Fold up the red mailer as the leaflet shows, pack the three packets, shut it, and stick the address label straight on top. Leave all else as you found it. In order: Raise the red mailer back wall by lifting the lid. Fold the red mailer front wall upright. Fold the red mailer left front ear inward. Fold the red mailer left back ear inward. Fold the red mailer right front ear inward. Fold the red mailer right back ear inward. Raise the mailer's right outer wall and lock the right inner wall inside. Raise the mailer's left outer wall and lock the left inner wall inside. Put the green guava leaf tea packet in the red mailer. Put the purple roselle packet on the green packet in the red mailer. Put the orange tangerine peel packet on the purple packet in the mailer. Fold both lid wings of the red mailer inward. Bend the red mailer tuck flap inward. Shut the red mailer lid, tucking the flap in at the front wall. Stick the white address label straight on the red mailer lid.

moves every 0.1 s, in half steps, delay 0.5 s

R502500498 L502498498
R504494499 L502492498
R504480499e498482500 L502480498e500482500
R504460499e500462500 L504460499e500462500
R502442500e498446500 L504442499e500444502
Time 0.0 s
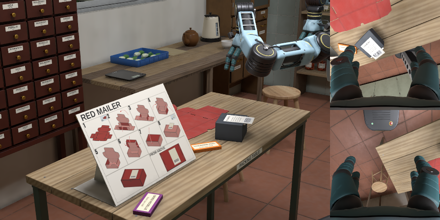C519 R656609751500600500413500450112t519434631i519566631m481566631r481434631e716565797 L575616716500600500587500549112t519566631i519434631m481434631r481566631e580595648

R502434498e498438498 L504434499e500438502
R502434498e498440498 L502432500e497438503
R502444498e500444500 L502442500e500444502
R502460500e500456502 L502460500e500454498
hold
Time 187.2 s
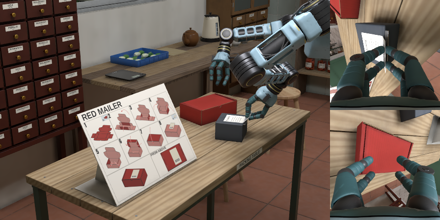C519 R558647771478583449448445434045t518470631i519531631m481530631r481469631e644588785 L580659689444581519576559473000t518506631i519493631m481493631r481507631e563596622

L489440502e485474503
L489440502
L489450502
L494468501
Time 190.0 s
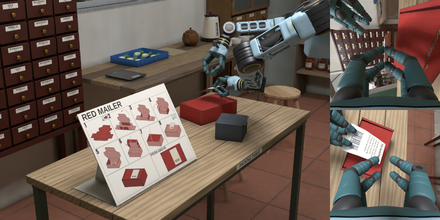C519 R550639779456580459421486559018t518482631i519516630m481517630r481484631e650585788 L555649749439525575515597480000t518505631i519493631m481494630r481506630e569592647

hold
Rr500496501
R488502489510502490500 L500504498t501491496i499514494m499511495r499491496
R461510475531502474500 L500512498i499514494m499511495r499491496
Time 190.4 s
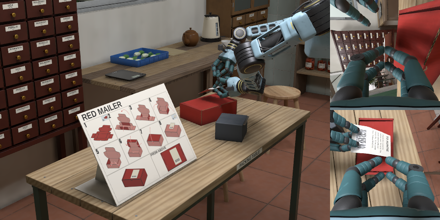C519 R559644777452579462437499578005t518487629i519508628m481510628r481491628e660583789 L556649749439525576515597481000t518505631i519493631m481494630r481506630e569592647

R433516462549504458500 L498522498i499514494m499511495r499491496
R413520457563506449500 L497528495i499514494m499511495r499491496
R411522457565508447500 L497530495i499514494m499511495r499491496
R421526461560506452500 L501528496498502500500i499514494m499511495r499491496
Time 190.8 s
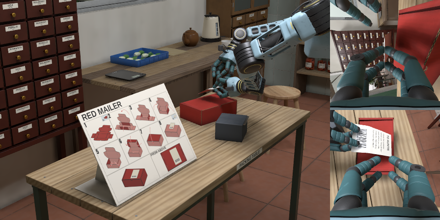C519 R559645777452579461437500578015t518485631i519515631m481515631r481485631e660584789 L555649749439525576515597481000t518505631i519493631m481494630r481506630e569592647

R441536470547504464500 L505528495493502494500i499514493m499511495r499491496
R464552479532502477500 L507526495486502489500i499514493m499511495r499491496
R484558488519502488500 L505522495484500488500i499514493m499511495r499491496
R495552493 Li499514493m499511495r499491496
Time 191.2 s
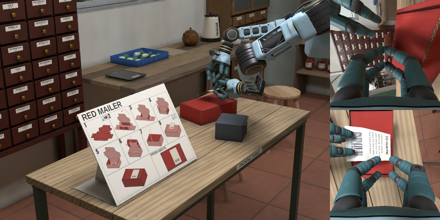C519 R552648773468592478438497578015t518484631i519516631m481516631r481484631e645586786 L555652750439525576515597481000t519505631i519494631m481494630r481506630e571594648

R501540496 Li499514493m499511495r499491496
R500532498 L502500498498500498500i499514493m499510495r499491496
R502524498 Li499514493m499510495r499491496
R502514498 Li499514493m499510495r499491496
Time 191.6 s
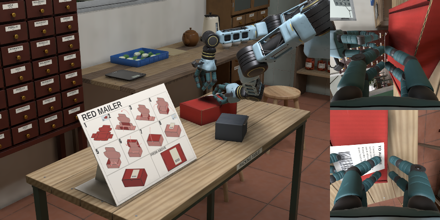C519 R541654769490599506438489578015t518484631i519516631m481516631r481484631e622587774 L555657749441528575517596478000t519505631i519494631m481494630r481506630e573596648

Li499514493m499510495r499491496
Lt500491496i499514493m499510495r499491496
Rt501498500 Li499514493m499510495r499491496
Li499514493m499510495r499491496
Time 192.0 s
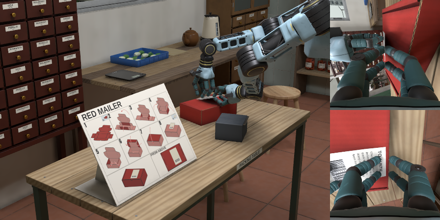C519 R540663769492599510438488578015t518484631i519516631m481516631r481484631e619589769 L556659749442534574521594473000t519505631i519494631m481494630r481506630e572595648

Lt500493497i499510495m499508496r499493497
Lt500498499i500504499m500503499r500498499
Rt500498501r500498501 Lt500501500i500499500m500499500r500501500
Rt500497501 Lt500503500i500497500m500497500r500503500
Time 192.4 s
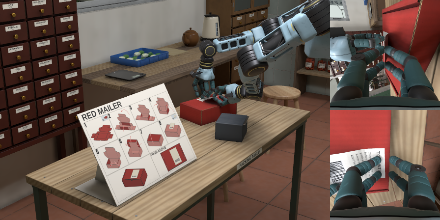C519 R540663769492599509438488578015t518485631i519516631m481516631r481485631e619590768 L556659749442534574521594473000t519505631i519494631m481494630r481506630e572595648

Lt500505500i500495500m500495500r500505500
Lt500516499i500486499m500486500r500516500
Lt500517499m500488500r500518500
Rr500498501 Lt500515499m500491501r500518500
Li500496500r500513500
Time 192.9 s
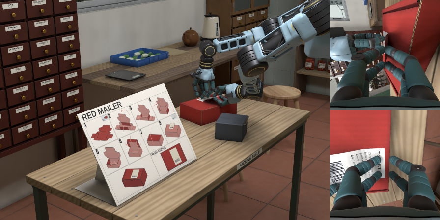C519 R540663769492599510438488578015t519485631i519516631m481516631r481485631e618590768 L556659749442534574521594473000t519507631i519493632m481493630r481507630e572595648

Lt499506500i500501500m500501500r500505501
Rr500497502 Lt500499500i500507498m500506498r500491499
Rt500497502 Lt500495499i500512496m500512496r500484497
L501502496498500500500t500494499i500513496m500512496r500482496
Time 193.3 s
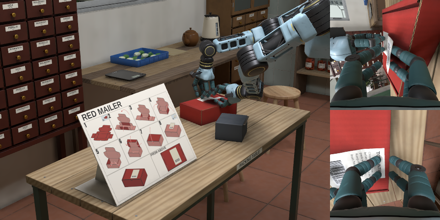C519 R540663769492599510438488578015t519485631i519516631m481516631r481485631e618590768 L556659749442534574521594473021t519519631i519483631m481483630r481518630e572595648

L500500498486500491500t500495499r500488497e485480505
Rt500497501e498496502 L498496498474500480500t500497500i500503499m500503499r500495499
L501494496464500471500t500499501i500499501m500499501r500500501
L501492496459500466500t500501501i500497502m500497502r500503501
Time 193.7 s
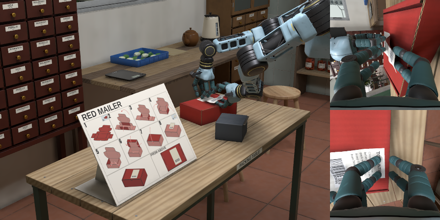C519 R540663769492599510438488578015t519485631i519516631m481516631r481485631e618590768 L556658749442534574521594473024t519522629i519481631m481481631r481526630e572595648

R502508498 L501494496457500465500t500501501i500496502m500496502r500503501
Rt499497501 L502494498457500465500i500497502m500497502
L503496497457500465500i500497502m500497502r500502501
L502496498461500466500
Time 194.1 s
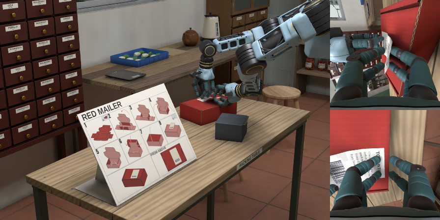C519 R540663769492599509438488578016t519484631i519516631m481516631r481484631e619590769 L555659749443541571525591468007t519516629i519493627m481492627r481513628e570593649

Rt500498500 L505498497471500475500
Rt500499500r500499500 Le502480517
L505498497
Lt500505501i500491501m500492501r500504501
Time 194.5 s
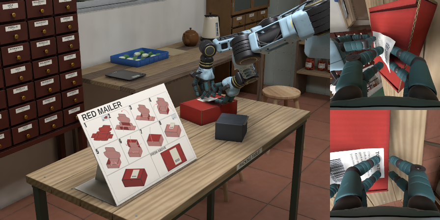C519 R540663768492599509438488578017t519483632i519516631m481516631r481483631e618589769 L555659748453566559540575448011t519517630i519489629m481489629r481516630e566585651

Rt501500500r500499501
Rr500499501
Li500497500r500502500
Rt500500501
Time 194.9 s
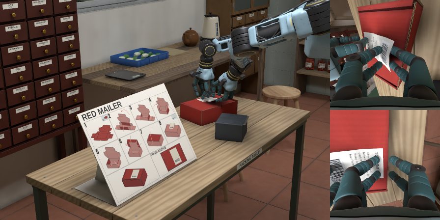C519 R540663768492599509438488578018t518482631i519516631m481516631r481483631e618589769 L556659748464581546550558436012t519516630i519488630m481487630r481517631e567580655

Rr500499501
Rt500500501
Rr500499501 L500502500
hold
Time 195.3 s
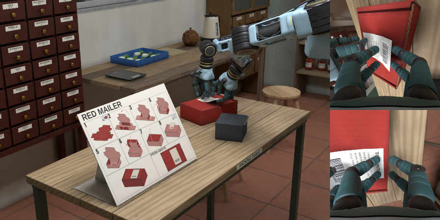C519 R540663768492599509438488578017t519483631i519516631m481516631r481484631e618589769 L556659748464582545551557436025t519521631i519480631m481480631r481520631e566579656

Rt500501500
L500500500
hold
hold
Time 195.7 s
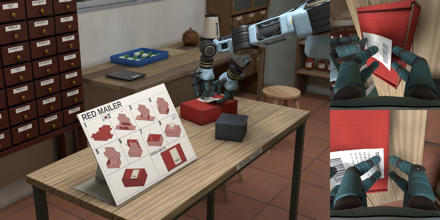C519 R540663768492599509438488578016t519483631i519516631m481516631r481484631e618589769 L556659748464582545551557436026t519521631i519479631m481479631r481521631e566579656

L510492482503500503500
L518484465507500506500
L515476446510500509500
R502504500 L500472436512500509500
R504490499 L486468427514500509500
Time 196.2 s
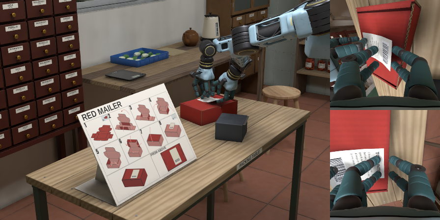C519 R540663768492599509438488578016t519484631i519516631m481516631r481484631e618589769 L556659748464582545551557436026t519521631i519479631m481479631r481521631e567579656

R508476492500502500500r500498501 L477464421516500512500e456480416
R522470476498502498500 L474460416518500512500e459478411
R534474459495502497500r500500499 L474460416515498514500
R542484450493502494500t500499500 L484470437512498509500
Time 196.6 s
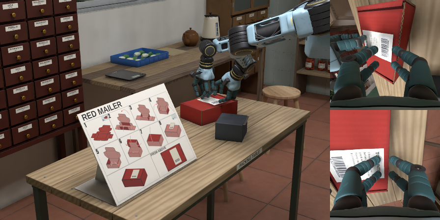C519 R540663768492599509438488578016t519484631i519516631m481516631r481484631e618589769 L558656743462579548549561438026t519521631i519479631m481479631r481521631e563578652

R540494450491500494500
R534508459490500491500 L497494487502500502500
R527522465492500492500
R518530477493500494500
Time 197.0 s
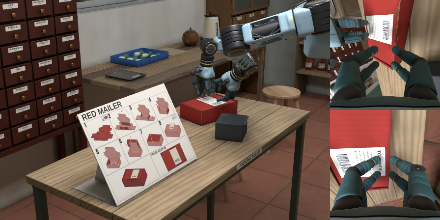C519 R541660767493599509439489578015t519484631i519516631m481516631r481483632e620588771 L554651731457572555545569444026t519521631i519479631m481479631r481521631e556575639

R511534486 L500500498
R505524495
R503510497
R505492495
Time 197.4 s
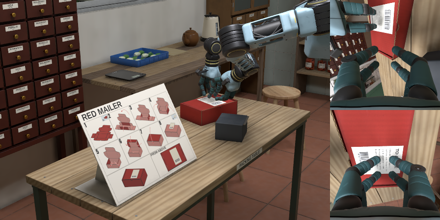C519 R548659759496600504439494579016t519484631i519516631m481516631r481484631e623590773 L552648725455568557543573447026t519521631i519479631m481479631r481521631e553574630

R509478490502500500500
R523476472
R535482457
R534500459
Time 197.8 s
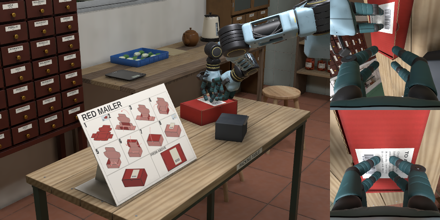C519 R549664757498600502439497579016t519484631i519516631m481516631r481484631e623592771 L552648725455568557543573446026t519521631i519479631m481479631r481521631e553574630

R522514474
R509522490500500500500
R503526497
hold
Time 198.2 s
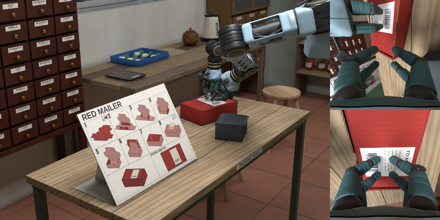C519 R551661755498600503439496579017t519484631i519516631m481516631r481484631e624591772 L552648725455569557543573446026t519521631i519479631m481479631r481521631e553574630

R502510498
R502510498502500500500
hold
Ri500499500
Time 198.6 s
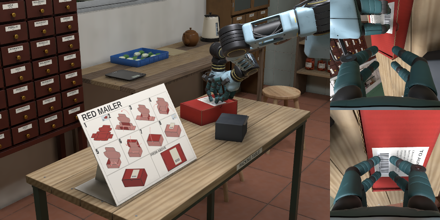C519 R554663751498600503439496579017t519484631i519516631m481516631r481484631e627593773 L552648725455569557543573446026t519521631i519479631m481479631r481521631e553574630

Rr500500501
hold
hold
R502478500t500497501i500501500m500502500r500497501 L495480487t500511500i500489500m500489500r500511500
